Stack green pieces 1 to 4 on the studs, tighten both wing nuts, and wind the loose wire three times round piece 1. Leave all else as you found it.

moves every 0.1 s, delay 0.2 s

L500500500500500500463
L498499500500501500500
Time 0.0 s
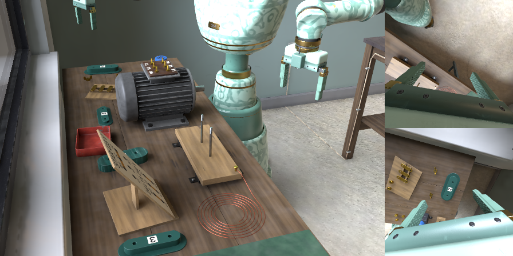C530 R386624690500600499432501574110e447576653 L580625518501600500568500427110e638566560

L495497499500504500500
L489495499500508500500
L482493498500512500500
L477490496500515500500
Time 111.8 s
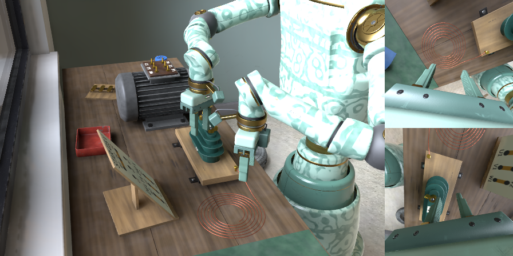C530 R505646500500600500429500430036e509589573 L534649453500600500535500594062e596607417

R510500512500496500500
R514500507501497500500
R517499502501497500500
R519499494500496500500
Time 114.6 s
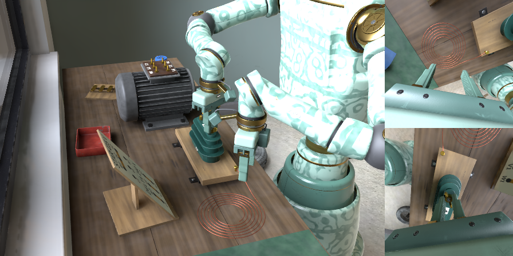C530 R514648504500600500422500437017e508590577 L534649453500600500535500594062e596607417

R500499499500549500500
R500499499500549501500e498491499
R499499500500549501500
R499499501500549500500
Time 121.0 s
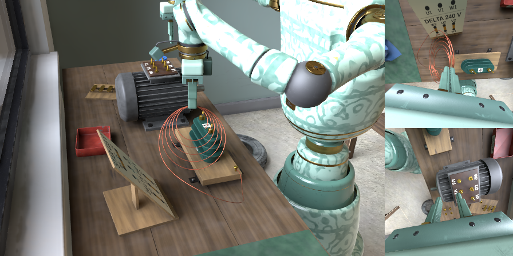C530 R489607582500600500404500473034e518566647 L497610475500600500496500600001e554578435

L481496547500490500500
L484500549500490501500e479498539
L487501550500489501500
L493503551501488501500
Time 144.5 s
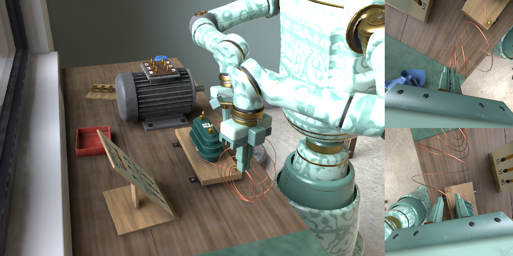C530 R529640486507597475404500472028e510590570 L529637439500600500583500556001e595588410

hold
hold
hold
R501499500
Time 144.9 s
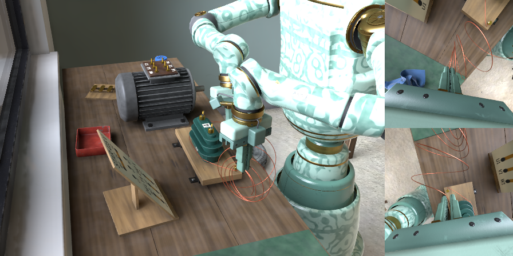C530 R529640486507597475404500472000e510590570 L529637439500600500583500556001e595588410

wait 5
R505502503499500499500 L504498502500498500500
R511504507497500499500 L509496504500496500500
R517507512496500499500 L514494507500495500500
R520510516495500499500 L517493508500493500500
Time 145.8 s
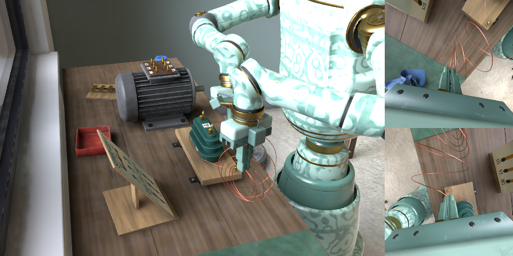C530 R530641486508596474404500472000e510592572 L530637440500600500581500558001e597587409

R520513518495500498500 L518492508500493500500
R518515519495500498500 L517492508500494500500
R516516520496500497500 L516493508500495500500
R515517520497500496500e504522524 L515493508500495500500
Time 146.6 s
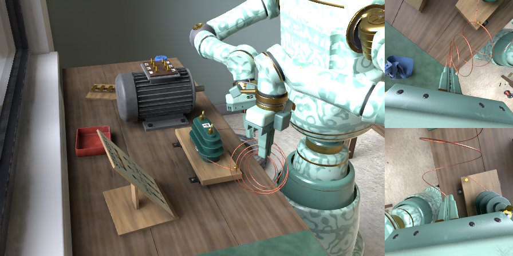C530 R544653502515592463404504471000e511607591 L543631446500600500570500571001e605582407

R506525512500500497500 L509496505
R504524510501500498500 L508497504500498500500
R503520506501500499500 L506497503
R501515504
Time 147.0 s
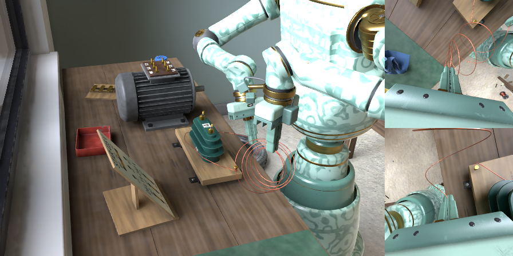C530 R547664507520591463405509471000e514614597 L547629448500600500568500574001e607581407

R501508503500500499500 L501499501500500499500
R500502501
R500500500
L501500500
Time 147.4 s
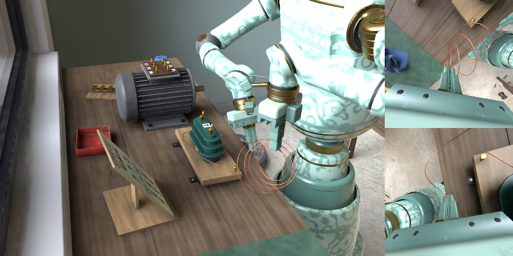C530 R548669509521591463405510470000e516616599 L548629449500600500567500574001e607581407

hold
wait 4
L500499499
hold
hold
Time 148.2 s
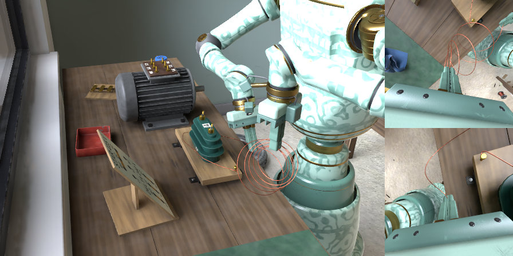C530 R548669509521591463405510470000e516616598 L549629449500600500567500574001e607581407

hold
R501501494501499501500 L502500497
R502502486501499502500 L503500492500501500500
R503503478501498504500 L503500486500503500500
R504504472502497505500 L503499483500504500500
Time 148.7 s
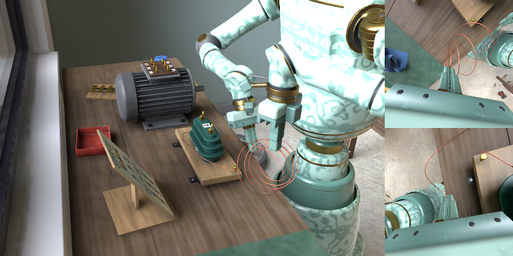C530 R548669507521591464405509469000e516616595 L549629448500600500567500574001e609580406

R503503470502497505500 L503499482500504500500
R502502471502498505500 L503500481500503501500
R500501473502498505500 L502500482500503501500
R499500475503498505500 L502499483500504500500
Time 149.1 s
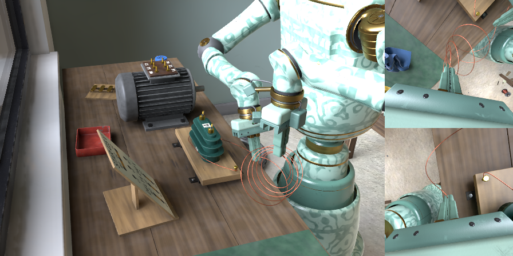C530 R549671495516593467406504466000e518615580 L550629440500600500571500570001e615579406

R497500476503498505500 L501499483499504500500
R496500478502499504500 L500499484499503500500
R496500483501499503500 L500499488500503500500
R497499488501500502500 L500499491
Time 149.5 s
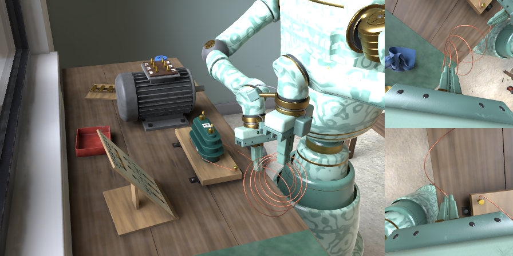C530 R548671484510595472407499463000e522613568 L550629433500600500575500567001e618577406

R499499493 L500500496500501500500
R501499497500500501500
hold
L501499500
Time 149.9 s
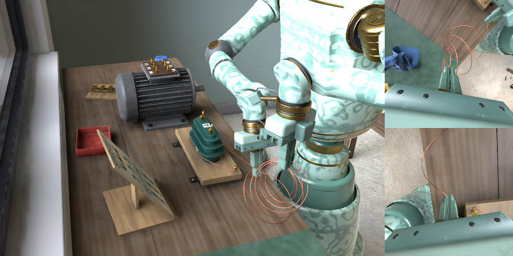C530 R546672480508596474407497463000e523612564 L550629430500600500576500565001e619577406

hold
hold
R500497497502500500500 L499500499500497500500
R499494494504501500500 L497500497500492500500
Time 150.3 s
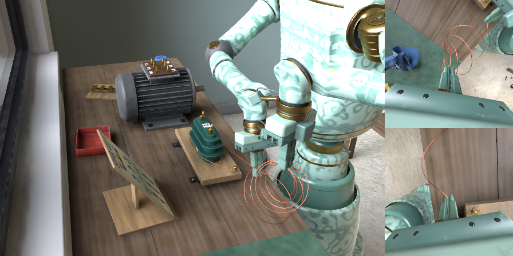C530 R547671480507596474407497463000e523611564 L550629430500600500576500565001e619577406

R498491491506501501500 L494500495500487500500
R496490490506502501500 L493499495500484500500
R494491490505503501500 L492499495500483500500
R493494491503504500500 L492500495500483500500
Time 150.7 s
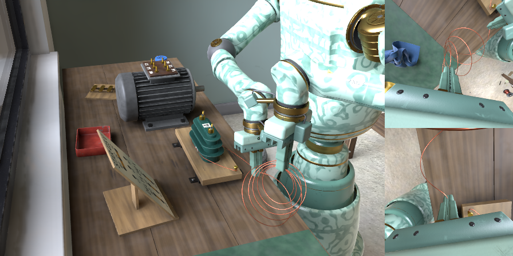C530 R545669477505598481407498464000e525607558 L548629428500600500564500577001e617578406

R491496491501505500500 L492501495500482500500
R489497491500507501500 L492501496500482501500
R488497491500507501500 L491501496500482501500
R487497491499507500500 L491502496500482500500
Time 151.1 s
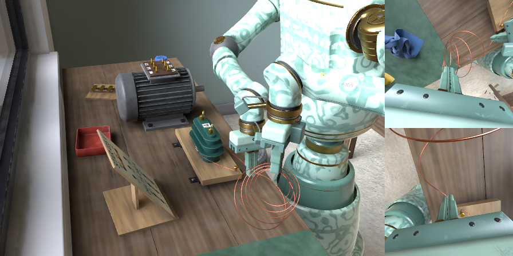C530 R539667474503599485404498472000e527605554 L544629426500600500541500591001e614579406

R488498492498508500500 L491503496500483500500
R489500493498508500500 L490503497500483500500
R489501494498508500500 L490503497500482500500
R489501494497508500500 L490503498500482500500
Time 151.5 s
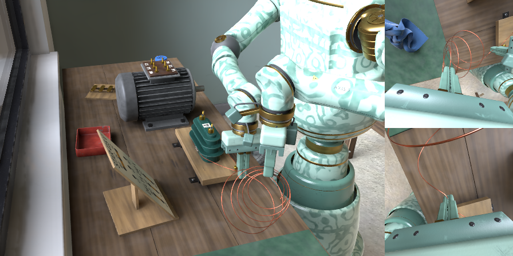C530 R533667472500599484402497482000e527604552 L540631425500600500516500599001e610580406

R490502494497508499500 L491504499500483500500
R490502495497509499500 L491504499500483500500
R490502495497510499500 L492505500500482501500
R491501495497510498500 L493505500501482501500
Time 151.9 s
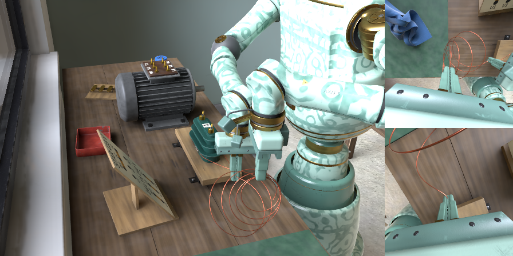C530 R528668470499598481400497495000e527604552 L535632424500600500490500599001e606581407

R492501496497511498500 L493506502503483501500
R492501496496511498500 L493506503504484501500
R493501497497510498500 L495506503504487501500
R495501497497508498500 L497504502503490500500e499498500
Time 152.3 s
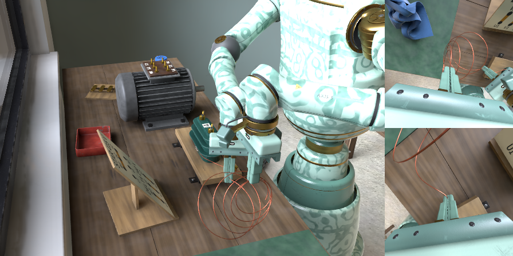C530 R524669469498597478400500510000e527605553 L532635425499600504464496593001e604583407

R498500497 L500502500502495500500
hold
hold
L500500500500500500500
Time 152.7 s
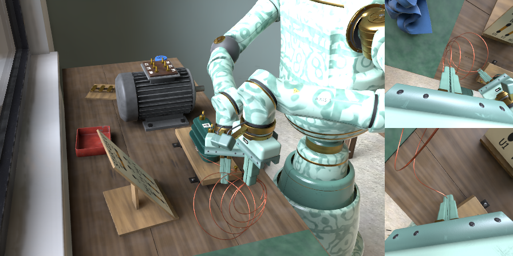C530 R523669469498597476401502517000e527605554 L531636425498600506456493590001e604582407

hold
hold
hold
L499504502501499500500
L498510504502497499500
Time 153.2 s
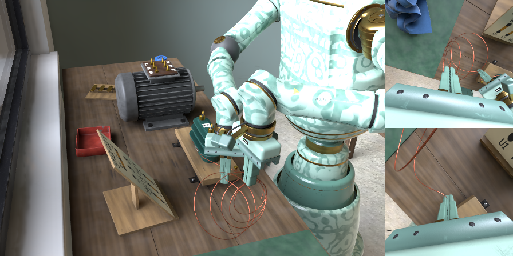C530 R523669469498597476401501516000e527605554 L531636426498600506456493590001e604582407

L495517508503495499500
L493523511504493499500
L493526512504492499500
L493526512504493498500
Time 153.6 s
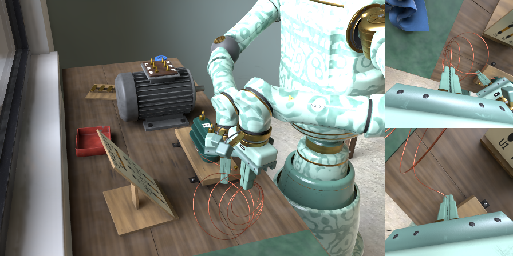C530 R523669469497597476401501517000e527605554 L529643429499599510450490586001e601585408

L493524512504493498500
L492523511504494499500
L492522511504494499500
L493523510504494499500
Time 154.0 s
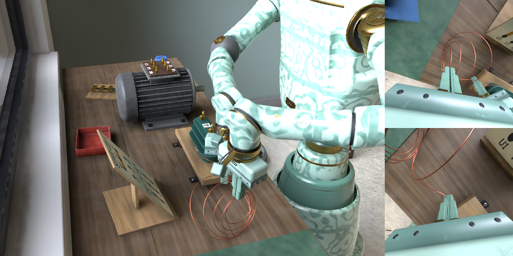C530 R522669469497597476401501517000e527605554 L526654434500599516441487580001e597591410

L494522509504494499500
L495522508503495499500
L496522506501496498500
L497523504500496498500
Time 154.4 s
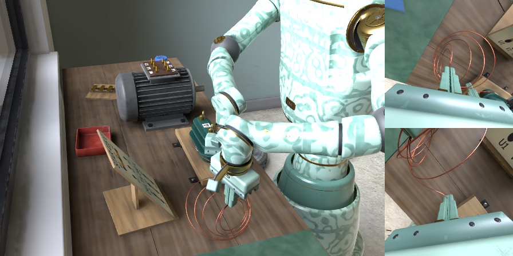C530 R523669469497597476401501517000e527605554 L523663438500598521434484574001e593596413

L498522502500496499500
L497519502500496500500
L498516502500496500500
L498513501500497499523
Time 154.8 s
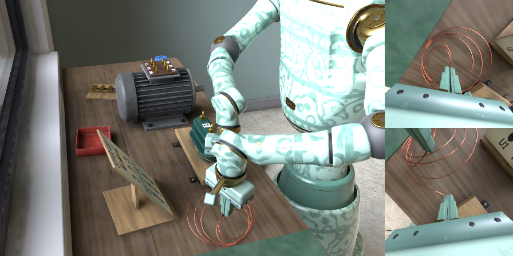C530 R523669469498597476401502517000e527605554 L521672440501598522430485570001e590600415

L499507500
hold
hold
hold
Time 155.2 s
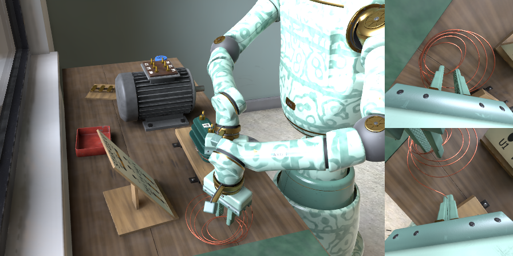C530 R522669469498597476401502517000e527605554 L521676440501598522428486568024e589602417

hold
L500499500
L500496499500498500500
L500491498499496499500
L500483497499492498500
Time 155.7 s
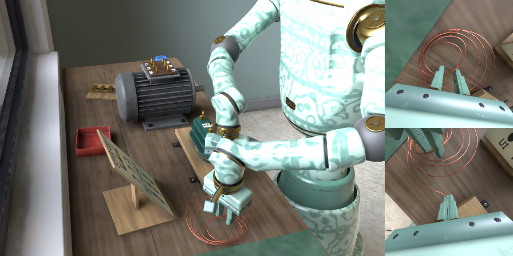C530 R523669469498597476401501517000e527605554 L521675440501598522427486567024e589602416

L499477496499489497500
L499473495498487497500
L499475496498488497500
L500481497499491498500
